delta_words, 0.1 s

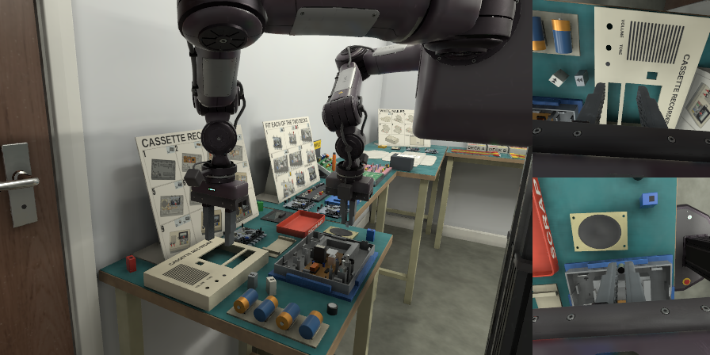R 225 323 880, 9 98 15, 87 0 -49, 9. L -88 296 683, 0 100 0, -87 0 49, 39. Base. Camera 1183, 1 24 97, 100 -3 0

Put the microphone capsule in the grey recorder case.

R left 11 up 5 near 62 tipaway 0 close 9 L right 0 tipaway 0 B500500500
